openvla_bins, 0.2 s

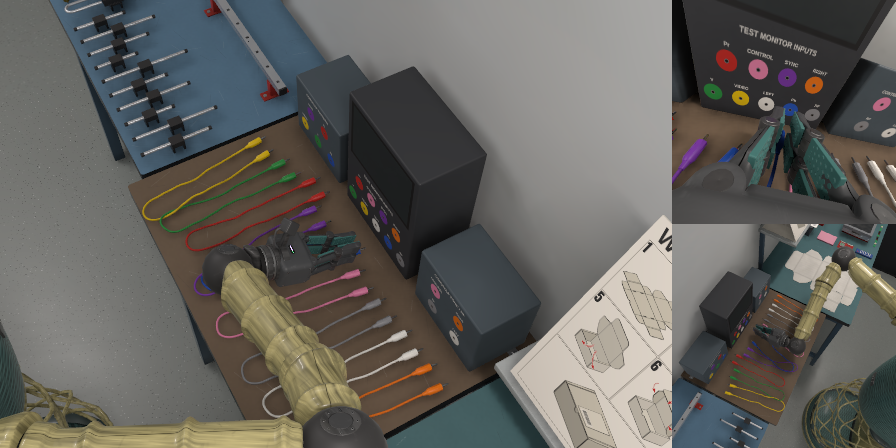R 18 44 1503, 87 -15 46, 40 76 -51, 11. Camera 1333, 0 -55 -83

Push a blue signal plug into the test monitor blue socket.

145 126 125 128 123 119 0
